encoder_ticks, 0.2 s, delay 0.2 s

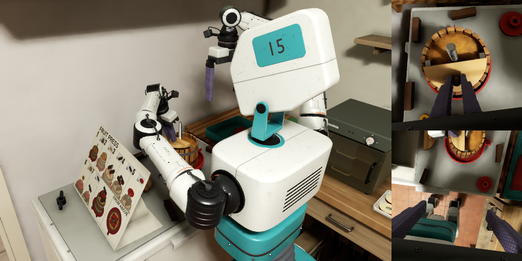R joints 156 22 -115 81 148 -106 53, 353 -119 475, 0 0 -100, 0 -100 0, 128. L joints 98 -4 -92 39 -70 79 -40, 602 -75 191, 5 -35 -94, -99 -15 1, 17. Torso joints 395. Base. Camera -335 629 861, 65 -59 -47, -66 -75 4
3827,2299,740,2972,3733,845,2656,128,3157,2008,1000,2490,1251,2941,1595,17,395,0,0,2048

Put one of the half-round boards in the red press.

3828,2299,741,2972,3734,845,2656,128,3146,2014,999,2500,1248,2927,1592,9,395,0,0,2048
